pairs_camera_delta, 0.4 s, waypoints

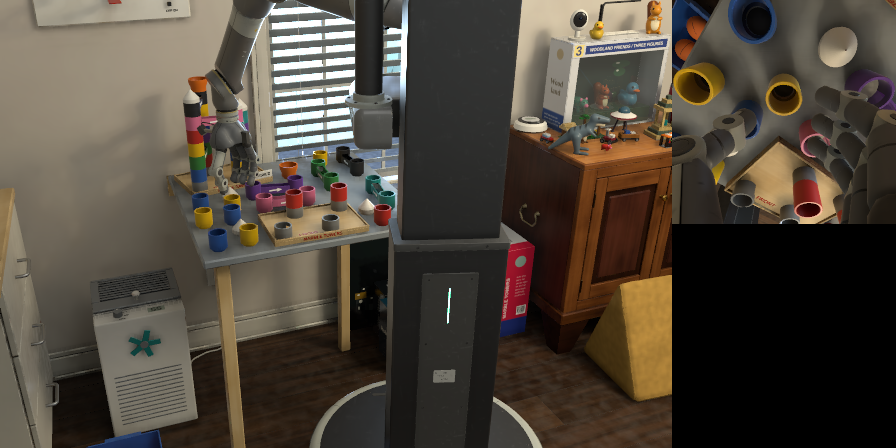R -285 -118 1935, 2 91 42, 51 -37 77, 58, tips 0 -41 176, 30 39 178, 0 40 178, -30 39 178. Base. Camera 1526, -1 -91 -42

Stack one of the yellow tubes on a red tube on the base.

position x=-9 y=+5 z=+5 rotation rx=+0.1 ry=-1.1 rz=+0.0 grip=+1 thumb thumb_x=+0 thumb_y=+0 thumb_z=+0 index index_x=+0 index_y=+0 index_z=+0 middle middle_x=+0 middle_y=+0 middle_z=+0 ring ring_x=+0 ring_y=+0 ring_z=+0 | base forward=+0 left=+0 turn_left=+0.0
